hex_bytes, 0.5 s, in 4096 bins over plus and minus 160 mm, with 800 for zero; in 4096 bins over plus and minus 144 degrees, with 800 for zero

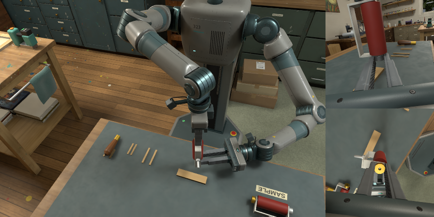R 75 697 515, 2 100 1, 5 -1 100, 22. L 83 831 516, -99 1 -11, -11 0 99, 21. Camera 915, -5 72 69, 100 7 0

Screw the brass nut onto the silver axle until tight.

7FD7FC7FF7FE8014EDBFA800800800800800800FFF
